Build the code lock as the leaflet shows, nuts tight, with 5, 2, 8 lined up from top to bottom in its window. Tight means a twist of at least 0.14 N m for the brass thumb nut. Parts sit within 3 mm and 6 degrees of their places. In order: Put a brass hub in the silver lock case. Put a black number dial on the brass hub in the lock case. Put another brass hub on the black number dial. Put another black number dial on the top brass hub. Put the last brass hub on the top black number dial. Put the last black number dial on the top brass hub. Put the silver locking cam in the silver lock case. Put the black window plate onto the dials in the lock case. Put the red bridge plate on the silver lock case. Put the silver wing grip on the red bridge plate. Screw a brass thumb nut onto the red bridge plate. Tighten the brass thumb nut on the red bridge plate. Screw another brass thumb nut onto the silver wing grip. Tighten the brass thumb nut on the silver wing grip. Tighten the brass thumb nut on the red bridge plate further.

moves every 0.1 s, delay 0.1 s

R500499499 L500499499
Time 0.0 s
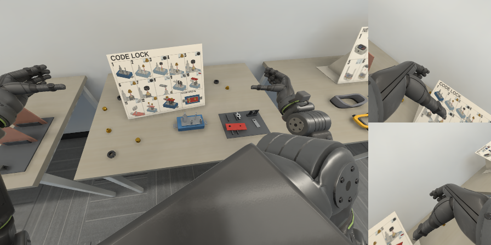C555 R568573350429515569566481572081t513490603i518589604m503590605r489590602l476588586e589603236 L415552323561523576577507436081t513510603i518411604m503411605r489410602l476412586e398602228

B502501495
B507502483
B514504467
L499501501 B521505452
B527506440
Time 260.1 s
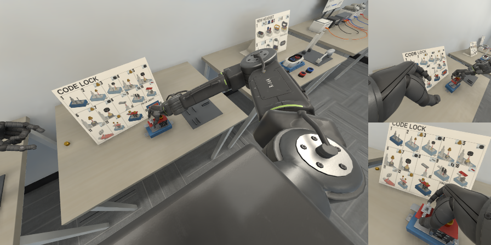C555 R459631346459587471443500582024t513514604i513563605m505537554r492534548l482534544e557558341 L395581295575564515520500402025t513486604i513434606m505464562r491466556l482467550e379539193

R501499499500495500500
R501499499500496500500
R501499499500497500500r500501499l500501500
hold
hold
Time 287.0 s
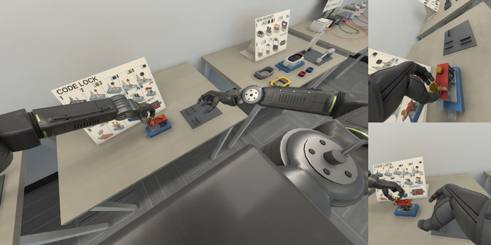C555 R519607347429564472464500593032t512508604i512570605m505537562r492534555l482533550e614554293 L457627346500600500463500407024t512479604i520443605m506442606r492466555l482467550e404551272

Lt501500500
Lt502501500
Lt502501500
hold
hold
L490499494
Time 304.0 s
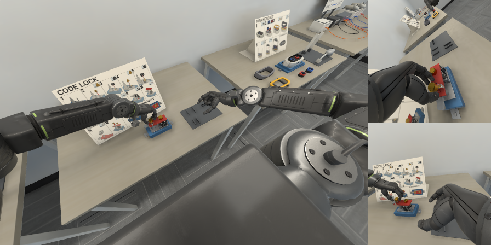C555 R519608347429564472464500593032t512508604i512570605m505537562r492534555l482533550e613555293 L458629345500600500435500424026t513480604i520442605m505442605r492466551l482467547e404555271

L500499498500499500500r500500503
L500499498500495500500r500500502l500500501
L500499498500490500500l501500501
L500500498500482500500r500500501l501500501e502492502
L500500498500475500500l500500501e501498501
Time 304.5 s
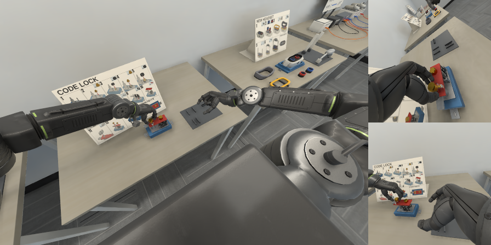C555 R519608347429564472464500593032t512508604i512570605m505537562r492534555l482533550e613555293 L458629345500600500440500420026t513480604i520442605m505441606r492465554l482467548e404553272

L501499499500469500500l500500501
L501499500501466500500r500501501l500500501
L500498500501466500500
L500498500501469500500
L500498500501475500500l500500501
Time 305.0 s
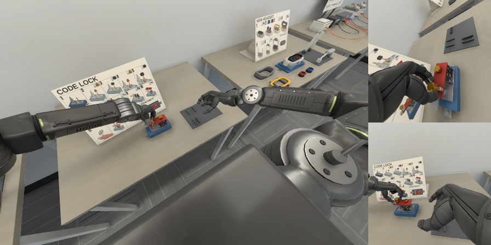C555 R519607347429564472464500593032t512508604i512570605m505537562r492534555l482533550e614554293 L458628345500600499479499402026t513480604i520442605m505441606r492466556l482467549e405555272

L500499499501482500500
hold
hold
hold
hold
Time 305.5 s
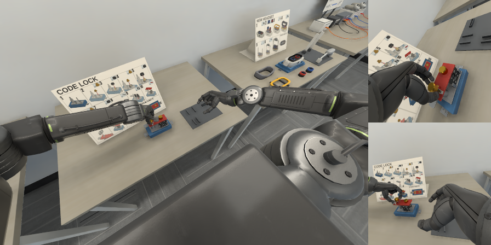C555 R519607347429564472464500593032t512508604i512570605m505537562r492534555l482533550e613554293 L458628345500600500499500400026t513480604i520442605m506441606r492467556l482467550e406557273

hold
Lt500495500i500504500m500506499
hold
Li500504500m500506500
Lt500496500i500505500m500505500
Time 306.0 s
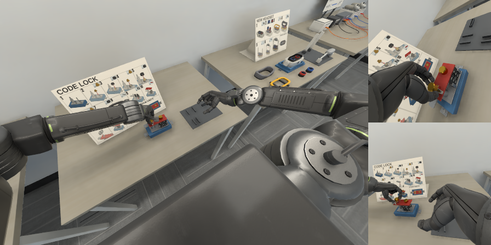C555 R519607347429564472464500593032t512508604i512570605m505537562r492534555l482533550e613554293 L458628345500600500499500400019t513477604i520445605m506446605r492467556l482467550e406557273

Lt500501500m500499500
Li500505500
Lt500495499i499502500m500504499
Lt501484496i498506498m499509497r500500498l501500498
Lt501482495i498507497m499510497
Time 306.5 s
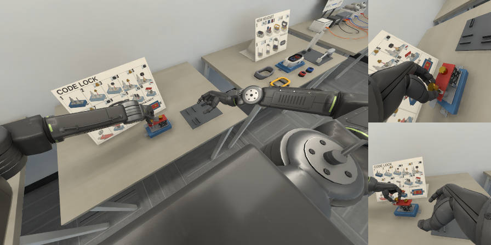C555 R519607347429564472464500593032t512508604i512570605m505537562r492534555l482533550e613554293 L458628345500600500499500400015t513476605i520449606m506447605r492467556l482467550e406557272

Lt501481494i498509497m499510496r500500497
Lt501481493i499509496l500500498
Lr500500497
Lm500510496l500500498
Lr500500498l500500498
Lr500500498
hold
Li498508497r500500498l500499498
hold
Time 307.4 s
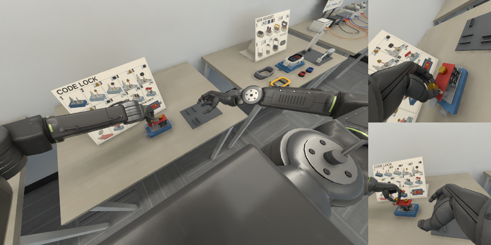C555 R519607347429564472464500593032t512508604i512570605m505537562r492534555l482533550e613554293 L458628345500600500499500400013t513474604i520449605m505448605r492467549l482466544e406557273

hold
Lt500482493r500499499l500499499
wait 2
L499498498500505500500
L499498498500511500500m500510495r499499499e498494499
L499498498500515500500
L499498498500516500500t500479492i498510497m499512495
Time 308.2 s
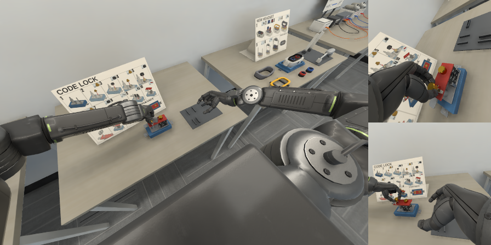C555 R519608347429564472464500593032t512508604i512570605m505537562r492534555l482533550e613555293 L458629345500600500490500401014t514474604i520449605m506448605r491465547l482465543e405557272

L499498498500516500500t499476490i498511496m499513494r500499499
L499498498500515500500t499474489i498513495m499514493
L499498498500515500500t498475489i498514495
L499498498500515499500r500499500
L499498498500514499500t496475489
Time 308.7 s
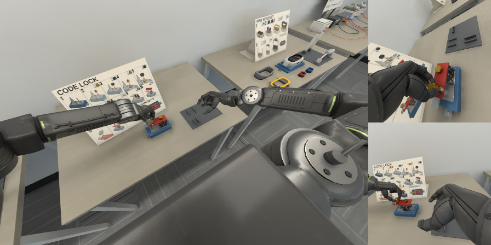C555 R519608347429564472464500593032t512508604i512570605m505537562r492534555l482533550e613555293 L458629345500600500469500405013t517473604i520448605m504448605r492464547l482465543e404554271

L500498498500514500500
L500498498500514500500e502492502
L500498498500515500500t493476490
L500498498500515500500
L500498498500515500500
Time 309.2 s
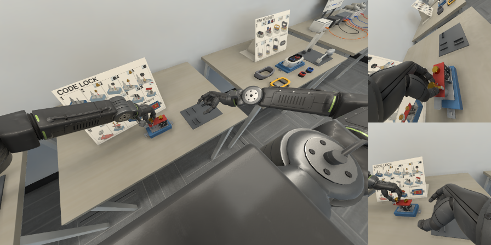C555 R519608347429564472464500593032t512508604i512570605m505537562r492534555l482533550e614555293 L458629345500600500451500413012t517473604i520448605m504449605r492464547l482465543e404552272

L500498498500514500500t492476489
L501498498500514500500
R500499498 L501498498500511500500
L501498498500509500500t492476489
hold
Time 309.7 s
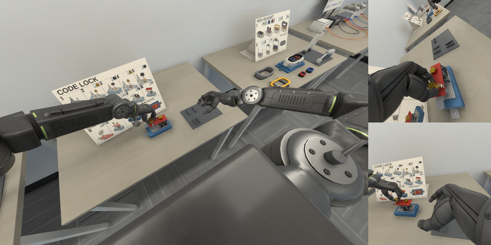C555 R519608347429564472464500593032t512508604i512570605m505537562r492534555l482533550e614555293 L458629345500600500437500423012t515473604i520448605m504450605r492464547l482465543e404555271

L501498497
hold
Lt492475489
hold
hold
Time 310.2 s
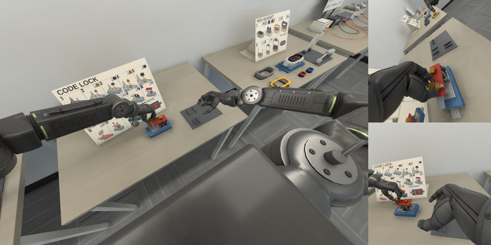C555 R519608347429564472464500593032t512508604i512570605m505537562r492534555l482533550e614555293 L458629345500600500435500424012t513473604i520448605m504450605r492464547l482465543e404555271

hold
Lt496487496i499507498m501506497
Lt501500500i500500501m500501500
Lt501501500i500499500m500499500
Lt501501500i500499500m500498500
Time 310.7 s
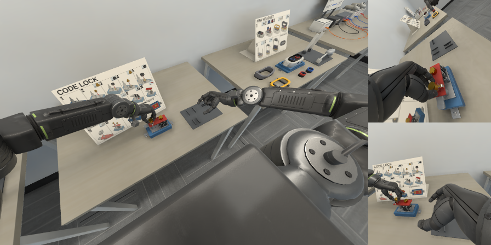C555 R519608347429564472464500593032t512508604i512570605m505537562r492534555l482533550e614555293 L458629345500600500435500424016t513475605i520446606m503449605r492464547l482465543e404555271

Lt500501499i500498499m500498499
Lt500502499i500497499m500498499
Lt500505500i500495500m501495500r500502502l500501502
Li500497500m501494500r500503503
Lt500503500m502495500r500502505l500502504
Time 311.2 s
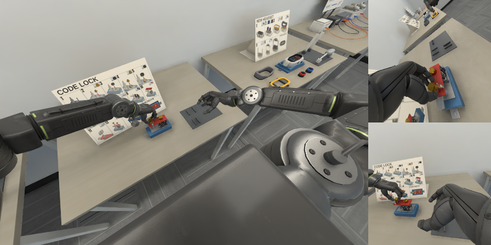C555 R519608347429564472464500593032t512508604i512570605m505537562r492534555l482533550e613555293 L458629345500600500435499424025t513480604i520442605m504443605r492466549l482466544e404555271

Lm501499500l500500503
Lt500499500r500500503l500500503
hold
L500499499500498500500r500500502
L500499499501494500500l501500501
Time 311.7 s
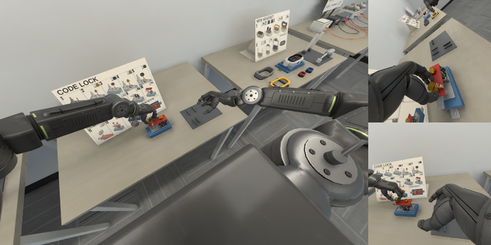C555 R519608347429564472464500593032t512508604i512570605m505537562r492534555l482533550e613555293 L458629345500600500435499424026t513480604i520442605m505441605r492466553l481466548e404555271

L500499499501487500500r500500502l501501502
L500500498500480500500e501493501
L500499498500474500500
L500499498500470500500
L500499500501468500500
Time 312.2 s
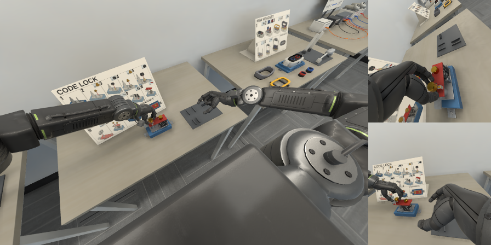C555 R519607347429564472464500593032t512508604i512570605m505537562r492534555l482533550e613555293 L458628344499600499458499409026t513480604i520442605m505441605r492467555l482467550e404552272

L500499500501466499500
L500499500501466499500
L500498500501466500500
L500499500501466500500e513510508
L500499499501466500500
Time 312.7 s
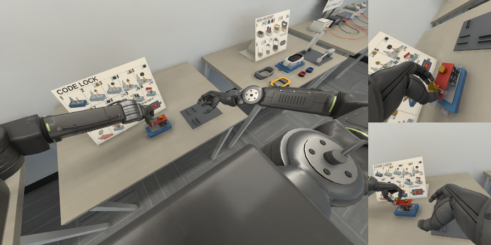C555 R519607347429564472464500593032t512508604i512570605m505537562r492534555l482533550e614555293 L458628345500600500504500400026t513480604i520442605m505441605r492467555l482467550e406558273

L500499499500466500500
L500500498500466500500e520502513
L500500499500468501500
L501499499500470501500e523497514
L501499499500475501500e521495512
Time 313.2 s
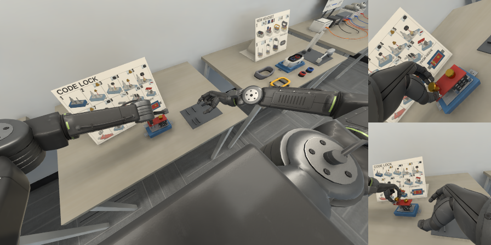C555 R519607347429564472464500593032t512508604i512570605m505537562r492534555l482533550e613554293 L458628345500600500548500412026t513480604i520442605m505441605r492467555l482467550e414559277

L500499498500481500500e519493511
L500499498500487500500
hold
hold
hold
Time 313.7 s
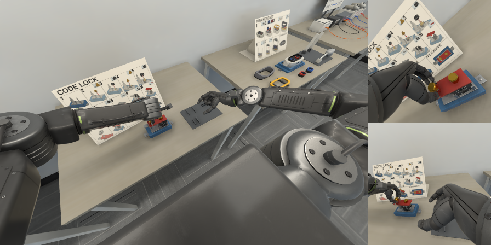C555 R519608347429564472464500593032t512508604i512570605m505537562r492534555l482533550e613555293 L458629345500600500563500423026t513480604i520442605m505441605r492467555l482467550e418558280

hold
Lt500496500i500505500m500504500
hold
Lt500496500i500505500m500504500
Lt500496500i500505500m500504500
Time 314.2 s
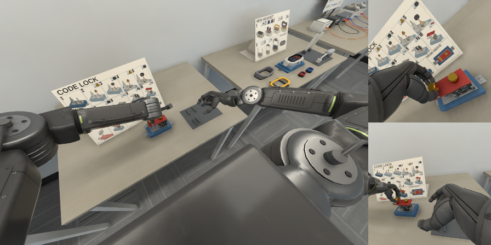C555 R519608347429564472464500593032t512508604i512570605m505537562r492534555l482533550e613555293 L458629345500600500563500423019t513477604i520446605m505445605r492467555l482467550e418558280

Lt500501500i500505500m500505500
Lt500496499i499502499m500501499
Lt501485495i498507497m500506497r500499498l500500498
Lt503475490i498511495m500510495r500500497
Lt503473489i498513495m500512495
Li498514495r500500498l501500498
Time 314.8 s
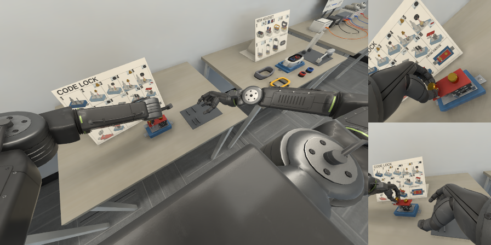C555 R519608347429564472464500593032t512508604i512570605m505537562r492534555l482533550e613555293 L458629345500600500563500423014t514474604i520449605m506447605r492466552l482467548e418558280

Lr500500498
Lr500500498l501499498
Li497513495m499512494r500500498l500500498
hold
L499499499500501500500r500500498l500500498
L499499499500507500500
L499498498500514500500
L499498498500520500500e487493494
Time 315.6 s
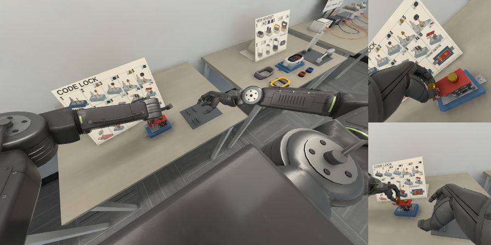C555 R519608347429564472464500593032t512508604i512570605m505537562r492534555l482533550e613555293 L458629345500600500561500421014t514474604i520449605m506447604r492466549l482467544e417557279

L500499498500523500500t500474489m499511495r500499499l500499499
L500499498500524500500
L500498498500524500500
L499499498500524500500
L499499499500524500500t496476489r499499499l500499499e488493493
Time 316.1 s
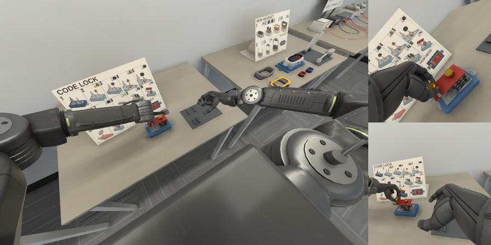C555 R519608347429564472464500593032t512508604i512570605m505537562r492534555l482533550e613555293 L458629345500600500533500406012t517473604i520448605m504448604r492466548l482466543e411555277

L500499499500524500500
L500498499500523500500t494476489
L501498499500521499500
L501498499500520499500
L501498499501519499500
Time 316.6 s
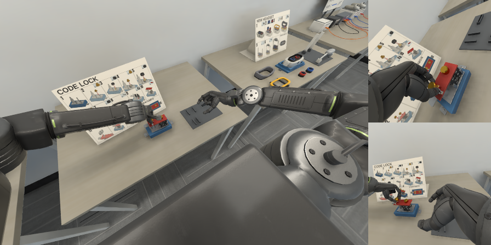C555 R519607347429564472464500593032t512508604i512570605m505537562r492534555l482533550e614555293 L458629345500600500502500400012t518473604i520448605m503449604r491465547l482465542e408553274

L501498498501518500500t492476489m501509496r500499500
L501498498500517500500
L501498498500516500500t491476489e496500497
L501498498500516500500
L501498498500515499500t490476489
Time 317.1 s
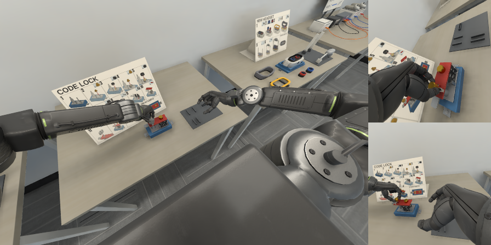C555 R519608347429564472464500593032t512508604i512570605m505537562r492534555l482533550e614555293 L458629345499600500478500402012t518473604i520448605m503450604r491464547l482465542e406552272

L502498498500515499500
L502498498500515499500t490476488i498515494e499501500
L502498498500515500500e497505497
L502498498500515500500t489476488m502507496
L502498498500515500500
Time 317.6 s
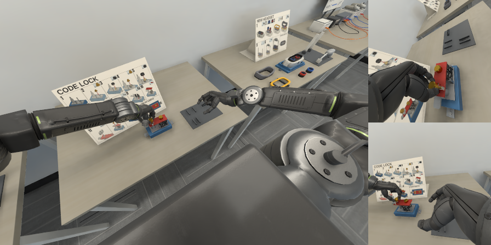C555 R519608347429564472464500593032t512508604i512570605m505537562r492534555l482533550e614554293 L458629345499600500459500409012t517473604i521447605m503450604r491464547l482465542e405553271

L503498498500515499500
L504498496499515499500t502481493i496519494m500508497
L504498494499515500500t512490498i497515495m499508497
L501498494500513500500m499509496
L500499494500511500500t512491497i498515494m499511495
